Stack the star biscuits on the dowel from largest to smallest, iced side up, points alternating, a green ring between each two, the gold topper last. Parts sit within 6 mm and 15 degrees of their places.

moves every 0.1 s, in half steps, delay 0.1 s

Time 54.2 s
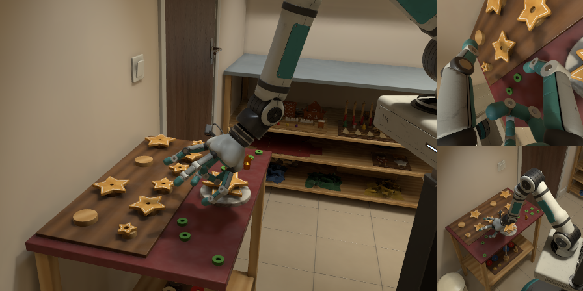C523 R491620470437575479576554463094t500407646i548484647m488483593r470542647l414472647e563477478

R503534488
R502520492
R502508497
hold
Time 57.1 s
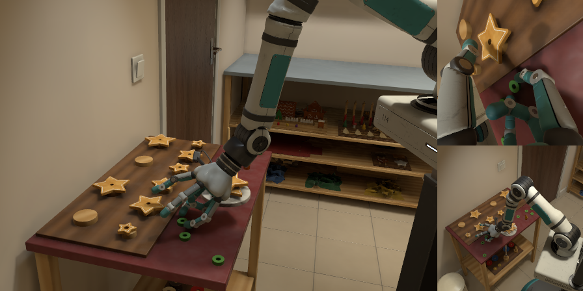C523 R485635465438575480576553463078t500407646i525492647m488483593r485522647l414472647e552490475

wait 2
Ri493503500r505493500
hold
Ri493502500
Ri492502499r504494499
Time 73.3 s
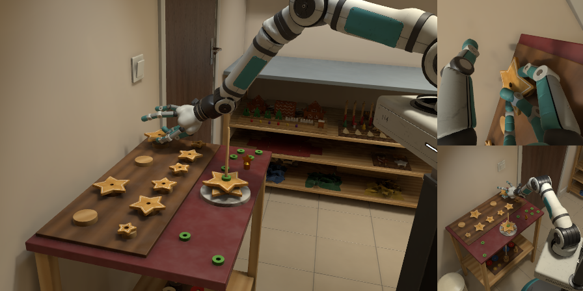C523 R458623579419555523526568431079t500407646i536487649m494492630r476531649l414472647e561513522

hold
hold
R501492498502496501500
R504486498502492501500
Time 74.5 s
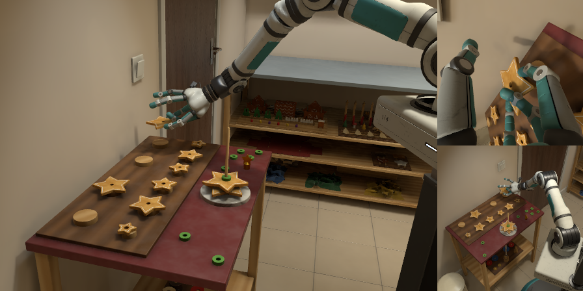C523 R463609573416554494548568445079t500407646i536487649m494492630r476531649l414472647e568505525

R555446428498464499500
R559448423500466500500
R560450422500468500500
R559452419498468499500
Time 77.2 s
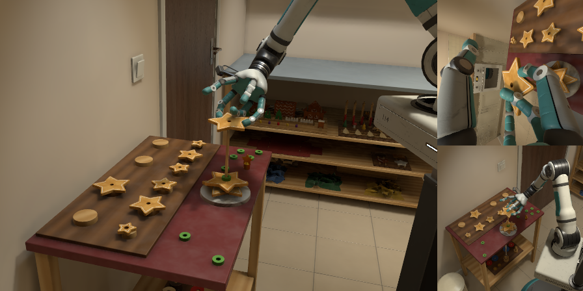C523 R512584506456553428573569506079t500407646i536487649m494492630r476531649l414472647e585470509

R503512499496500502500
R502512497
R502512497
R503518499
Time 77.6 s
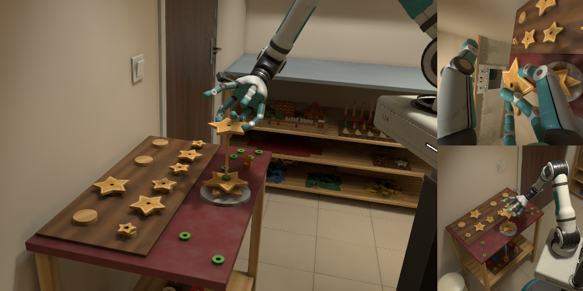C523 R512587506454549426571570502079t500407646i536487649m494492630r476531649l414472647e583473512

R503526499
R501538498
R501550498
R503558499
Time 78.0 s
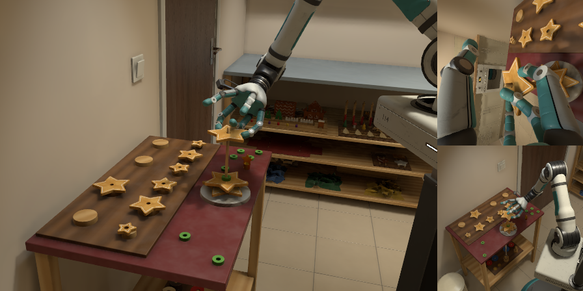C523 R512595506454549426571570502079t500407646i536487649m494492630r476531649l414472647e579479515

R503562499
R503564499
R501562498
R501556498
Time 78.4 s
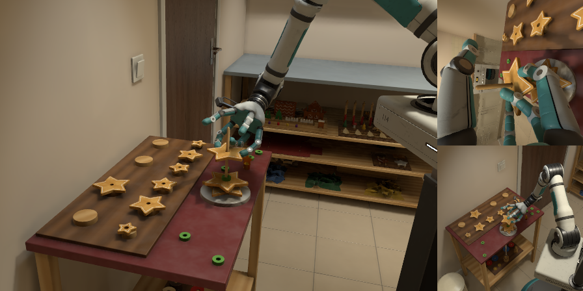C523 R512609506454549425571570502079t500407646i536487649m494492630r476531649l414472647e574489521

R504550498
R504542498
R503532499
R503520499
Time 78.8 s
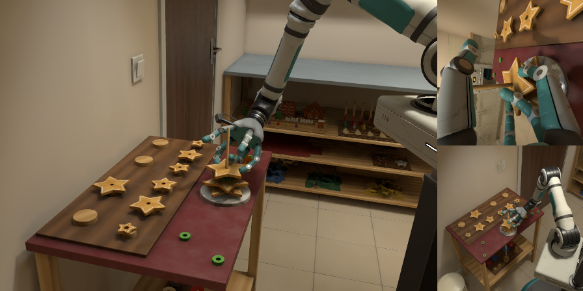C523 R512618506454549425571570502079t500407646i536487649m494492630r476531649l414472647e572495523

R503512499
hold
hold
hold
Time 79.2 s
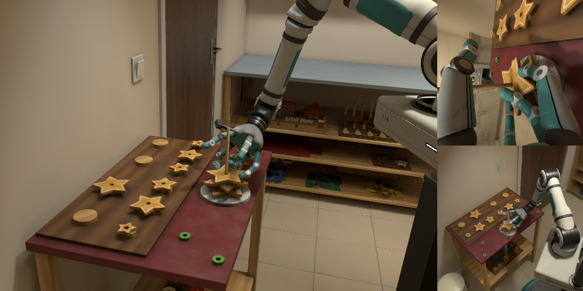C523 R512622506454549426571570502079t500407646i536487649m494492630r476531649l414472647e571498524

Ri507498500m496494490r496506500
Ri510497500m494491487r493509500
Ri511496500m494492488r493510500
Ri506498499m496495489r496505499
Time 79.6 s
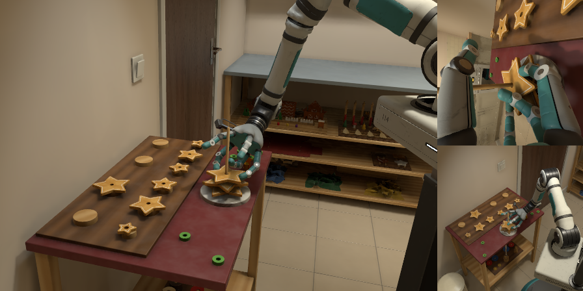C523 R512622506454549426571570502088t500407646i542485649m490486621r472536650l414472647e571498524

Ri500501499m498497492r501499498
Ri497502498m499499493r503497498
Ri497502499m499499494r503497498
Rm500499494
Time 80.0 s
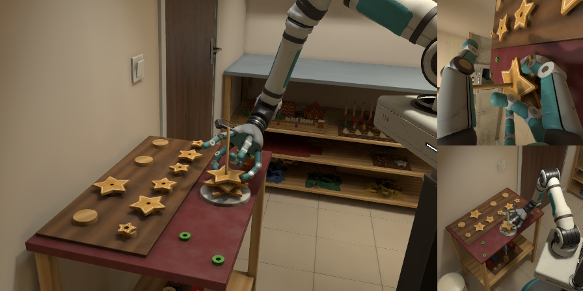C523 R512622506454549426571570502092t500407646i544485648m487483612r472538648l414472647e571498524

Rm500500494
Rm500500494
Ri500501499m500500494
Rm500500494
Rm500500494
R501486498m500501494
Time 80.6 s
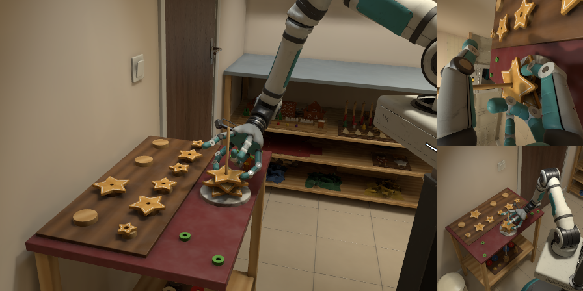C523 R512622506454549426571570502091t500407646i542486646m487482599r473536647l414472647e571498524

R502472501m500501494
R507460511503502499500
R510454525507506497500
R517456545508510495500
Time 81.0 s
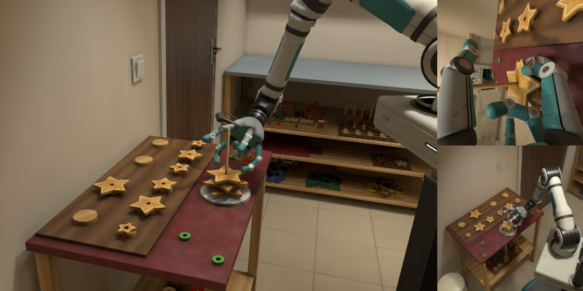C523 R513615509453551428572569502090t500407646i543486646m487483594r473536647l414472647e574491522

R520460564509510494500
R524470580510512492500
R526478591511512493500
R529490595509512494500
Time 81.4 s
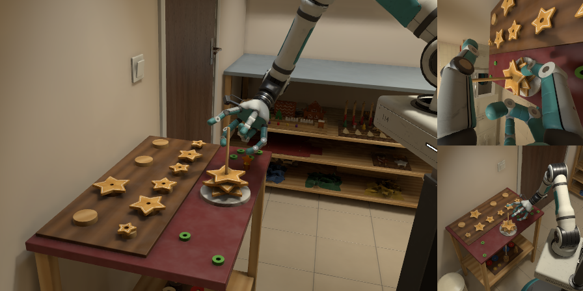C523 R518608526450558436576566500090t500407646i543486646m487483593r473536647l414472647e583485525

R526500596509512494500
R526510596510512492500
R525516593511512490500
R522526591511514490500
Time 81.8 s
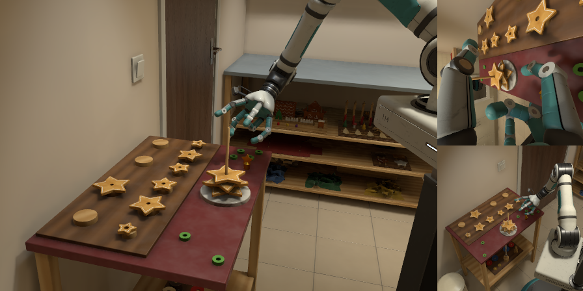C523 R522610545448564443579562498090t500407646i543486646m487483593r473536647l414472647e587487529

R518534586511514490500
R512546573511514490500
R506552560511514490500
R502552543510512492500
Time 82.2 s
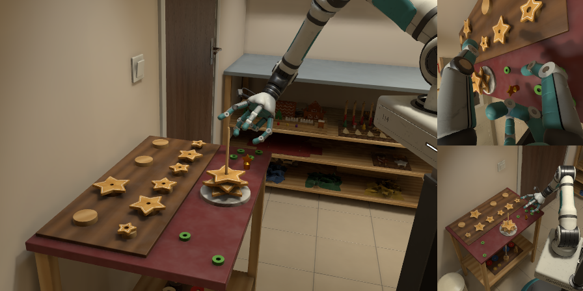C523 R525619563448572453583556494090t500407646i543486646m487483593r473536647l414472647e590494536

R498548529506508494500
R498536518504504498500
R498522511503504499500
R500510504503502499500
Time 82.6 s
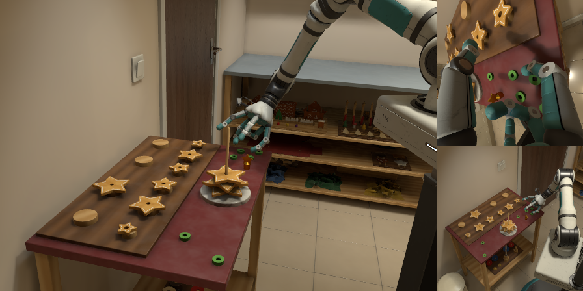C523 R525629570448575459584553491090t500407646i543486646m487483593r473536647l414472647e588502540

hold
hold
hold
Ri492502502r506493501
hold
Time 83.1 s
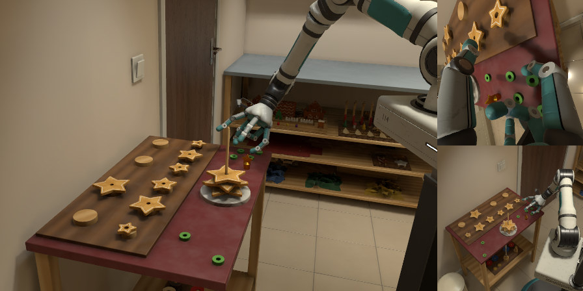C523 R525630570448575459584553492090t500407646i543486646m487483593r473536647l414472647e588503540

Ri492502501r506492501
Ri489504499r506491499
Ri489504499r506491499
Ri491503499
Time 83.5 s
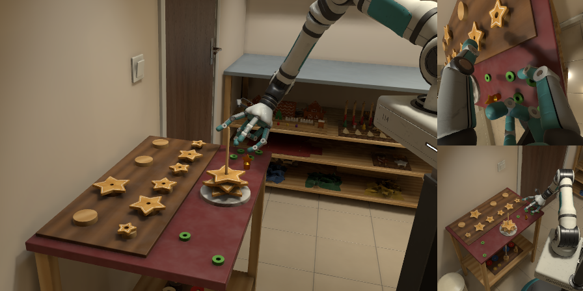C523 R525629570448575460584553492081t500407646i530490647m487483593r482525647l414472647e588503540

hold
hold
hold
R490502489
R479510480
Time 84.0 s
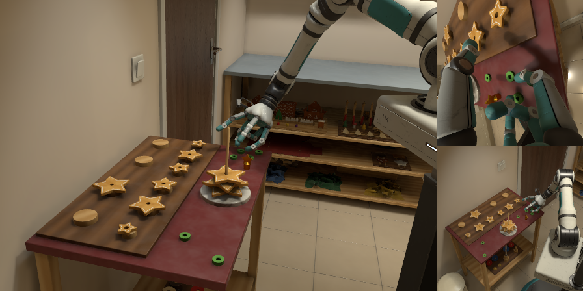C523 R525630570448575460584553492078t500407646i525492647m487483593r484521647l414472647e588503539

R474516477
R478518479
R485516486
R494512491
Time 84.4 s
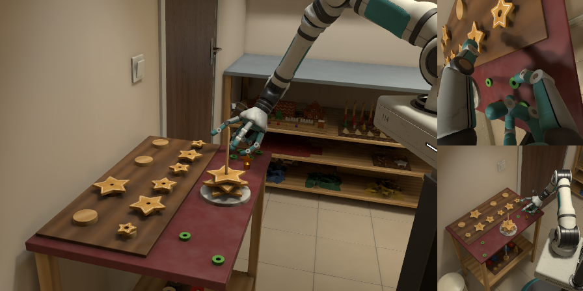C523 R520633566449576459584553492078t500407646i525492647m487483593r484521647l414472647e585505538

R499506497
hold
R501498498
hold
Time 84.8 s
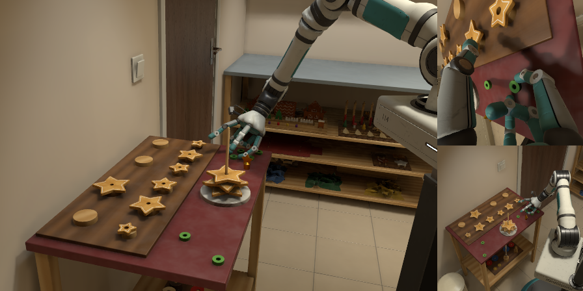C523 R519635565448575459584553492078t500407646i525492647m487483593r484521647l414472647e584506538

Ri493502501r505494501
hold
Ri493502500r505494500
Ri492503499r505493499
hold
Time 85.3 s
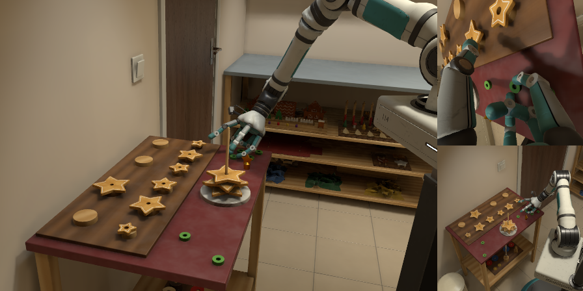C523 R518635565448575459584553492073t500407646i519494648m487483593r489516648l414472647e584506538

hold
hold
Ri497501498r502498498
Ri496502497r502497497
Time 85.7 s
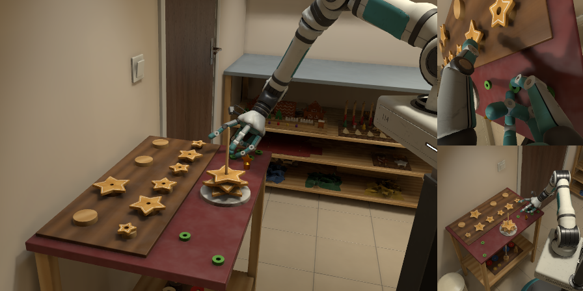C523 R519635565448575460584553492071t500407646i515495648m487483593r491512648l414472647e584506538

Ri495502497r503496496
Ri494503496r504496496
Ri493504496r506495496
Ri493505496r507495496
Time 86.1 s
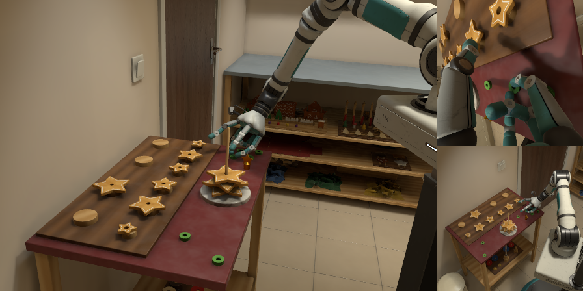C523 R519635565448575459584553492071t500407646i514495647m487483593r490512646l414472647e584506538

hold
R503490499
R502480497
R501466494
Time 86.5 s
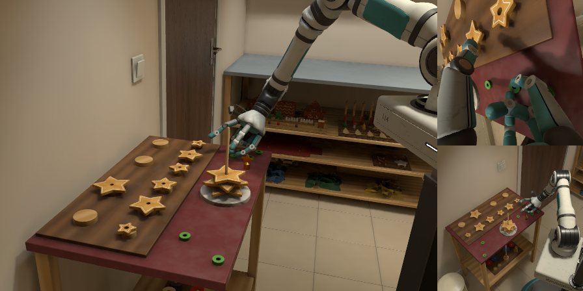C523 R519634565448575460584553492071t500407646i515495647m487483593r491512646l414472647e584506538

R501460494
R500472496
hold
R501498498
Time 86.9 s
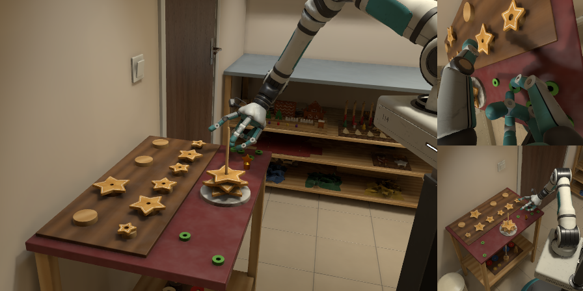C523 R519628564448576460584553492071t500407646i515495647m487483593r491512646l414472647e585500536

hold
R501496498
R502484497500496500500
R501468491500492500500
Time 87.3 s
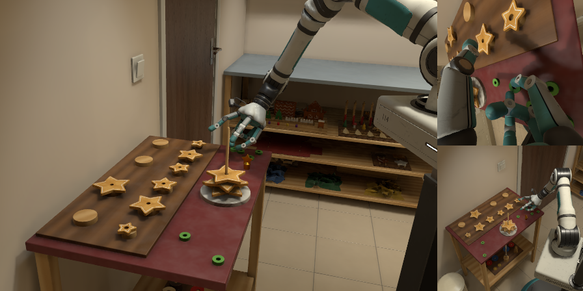C523 R519627564449576459584553492071t500407646i515495647m487483593r491512646l414472647e585500536

R500454481500490500500
R497444470500488500500
R496434453500486500500
R494430438500486500500
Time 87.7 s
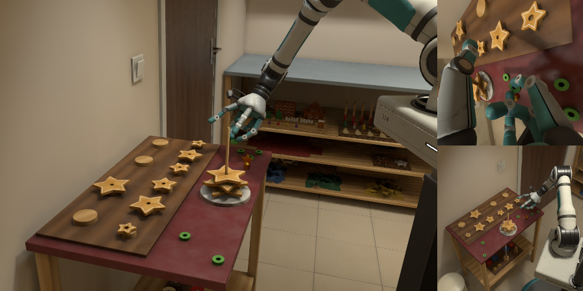C523 R518617560452576455585553499071t500407646i515495647m487483593r491512646l414472647e585494533

R492426425500488500500
R492426418498488499500
R491428415498488499500
R490430412499488502500
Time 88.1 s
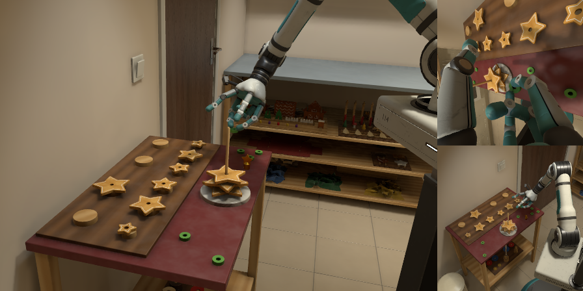C523 R516602543457576451585553507070t500407646i515495647m487483593r491512646l414472647e586480522

R490432409499488502500
R491436408498488499500
R489444407498488499500
R489452407499488502500
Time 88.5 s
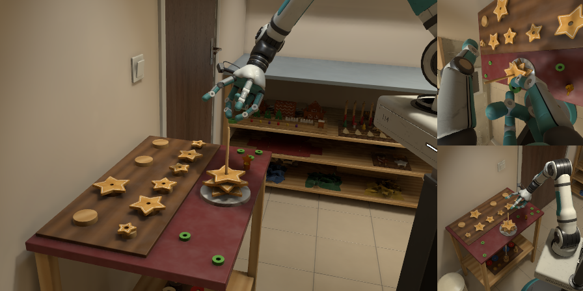C523 R514588524461576448584553514070t500407646i515495647m487483593r491512646l414472647e588468508

R490468417499488502500
R491482431498490499500
R494492449498494499500
R498496466500496500500
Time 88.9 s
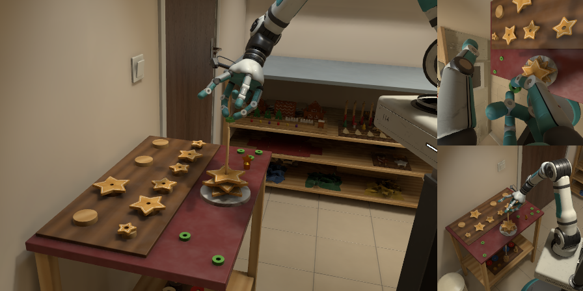C523 R511582507465576445583553520070t500407646i515495647m487483593r491512646l414472647e589462498

hold
R502498497
hold
hold
hold
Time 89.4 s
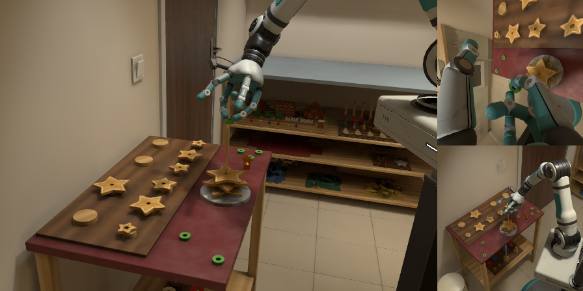C523 R511582504465576445582553521070t500407646i515495647m487483593r491512646l414472647e589461496

hold
hold
R500500500
hold
hold
R503498499
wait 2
R503506499502500501500
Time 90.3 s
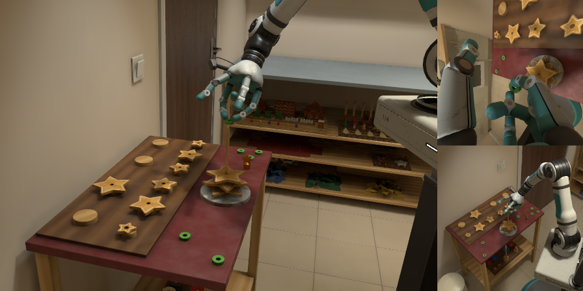C523 R511582504465576445582553521070t500407646i515495647m487483593r491512646l414472647e589461496

R502512497504500500500
R502514497
R501512498
R502512501
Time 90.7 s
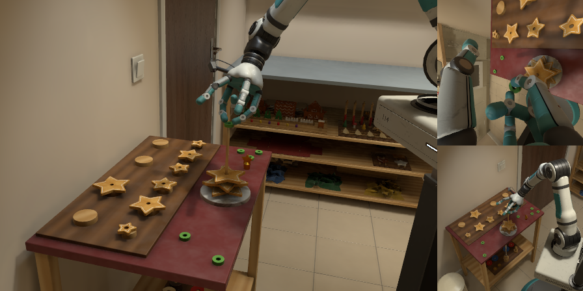C523 R511585503466577446582552522070t500407646i515495647m487483593r491512646l414472647e588462496

R502512501
R503516499
R503522499
R503534499
